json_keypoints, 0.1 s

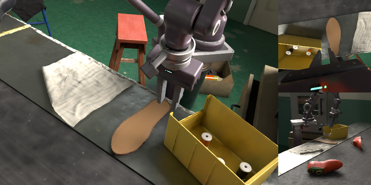R 305 -180 938, -17 16 -97, -73 -68 2, 28. Camera 756 -446 1380, -71 29 -64, 29 95 11
{"arm": {"points": [325.2, -199.0, 1054.3, 322.3, -164.2, 937.0, 287.3, -196.6, 938.0]}}

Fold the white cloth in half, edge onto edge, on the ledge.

{"arm": {"points": [299.0, -246.3, 1049.5, 284.2, -214.0, 932.4, 258.1, -253.9, 934.4]}}
